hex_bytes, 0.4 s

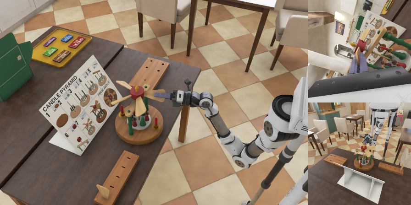R 14 906 883, -99 -1 16, 8 82 57, 3. Base. Camera 1146, 0 73 68, 100 0 0

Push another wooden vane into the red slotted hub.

8057F8801800800800C72800800800
